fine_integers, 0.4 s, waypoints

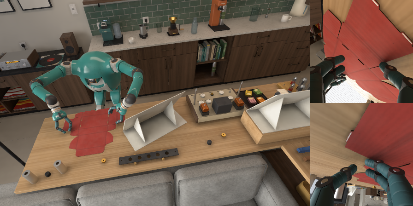R 727 -60 895, 54 34 -77, -66 74 -14, 16, tips 0 -17 146, 12 15 147, -12 16 147. L 633 268 910, -2 -67 -75, 67 54 -50, 71, tips 0 46 146, 12 -42 146, -12 -42 146. Base. Camera 1511 638 1854, -73 -5 -68, 0 100 -7
72740,-6019,89488,-9323,22765,1504,1551,0,-1726,14577,1152,1498,14661,-1151,1573,14666,63346,26764,90974,9947,25428,-9811,7064,0,4588,14561,1151,-4191,14621,-1152,-4181,14647,0,0,0

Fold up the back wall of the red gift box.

69266,-6000,91070,-9386,22797,1497,1783,0,-1761,14539,1152,1947,14780,-1151,1627,14656,60606,26888,91846,10321,25478,-10301,7116,0,4602,14665,1152,-4225,14622,-1151,-4207,14636,7,4,2
